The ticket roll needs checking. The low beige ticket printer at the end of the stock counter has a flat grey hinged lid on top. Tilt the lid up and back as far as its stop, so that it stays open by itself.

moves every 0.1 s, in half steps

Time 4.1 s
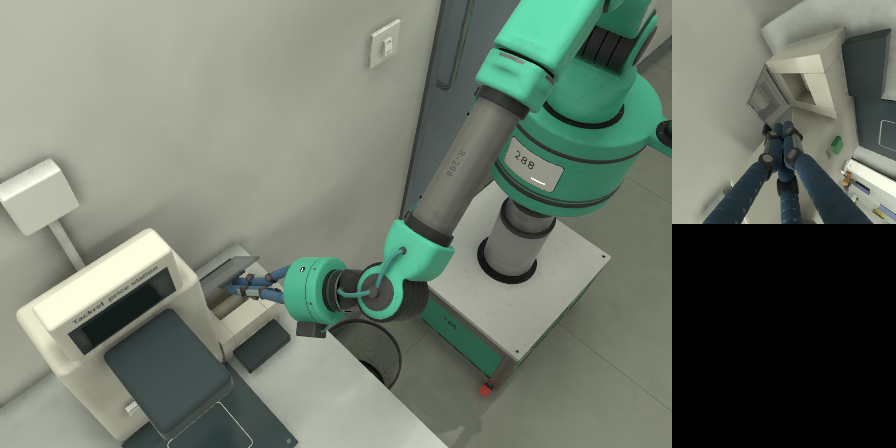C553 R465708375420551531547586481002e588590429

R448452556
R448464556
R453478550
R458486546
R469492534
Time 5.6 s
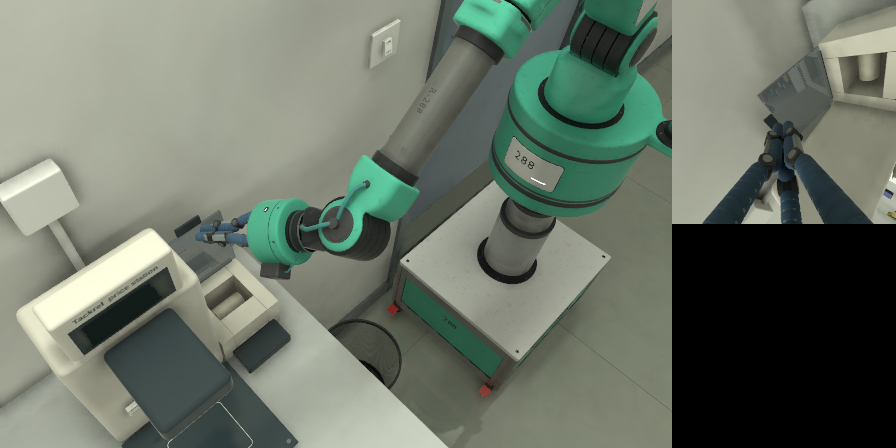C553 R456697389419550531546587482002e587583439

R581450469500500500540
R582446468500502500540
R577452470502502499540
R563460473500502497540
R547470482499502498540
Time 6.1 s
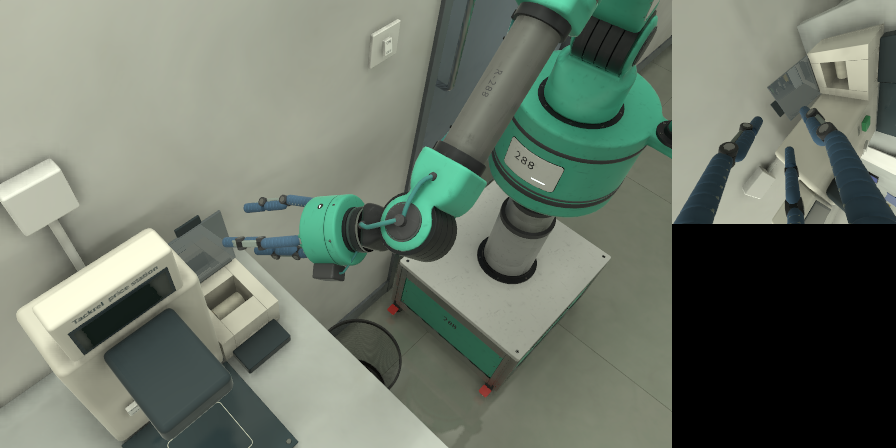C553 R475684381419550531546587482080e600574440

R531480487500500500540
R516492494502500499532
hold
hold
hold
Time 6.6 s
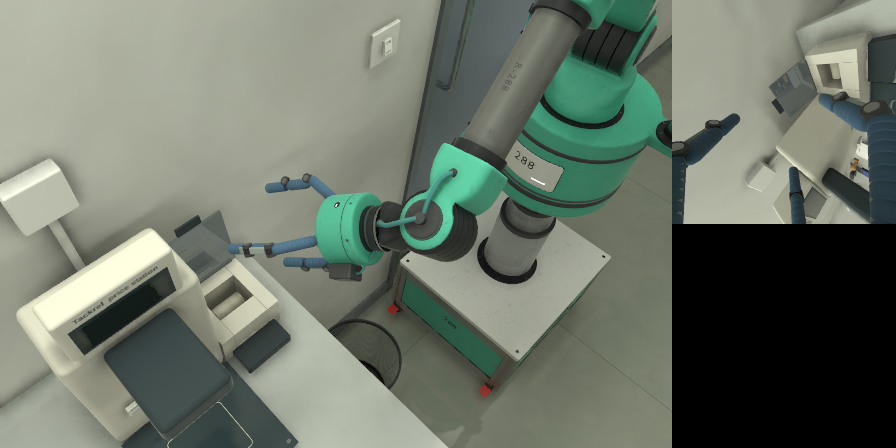C553 R480682379420550532547586482128e603573440

R500498500
hold
hold
hold
hold
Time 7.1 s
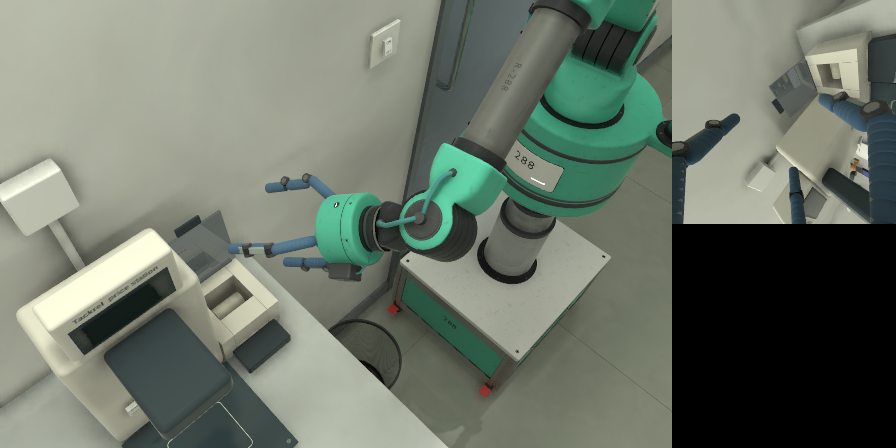C553 R480682379420550532547586482128e603573440

hold
hold
hold
hold
hold
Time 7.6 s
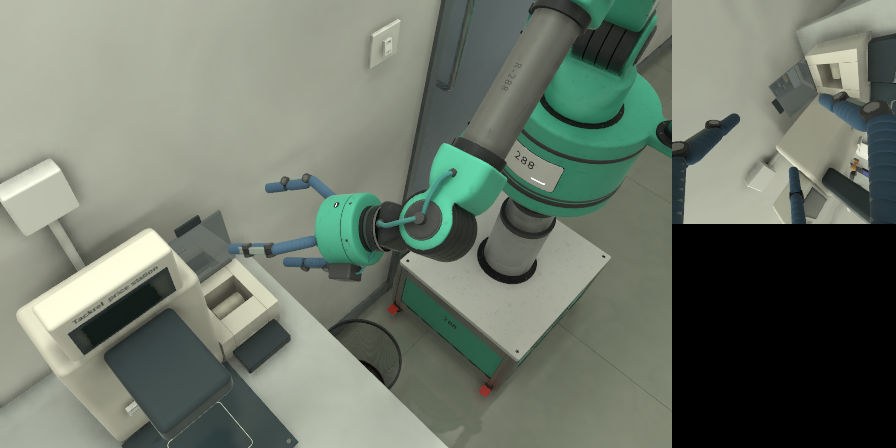C553 R480682379420550532547586482128e603573440

done
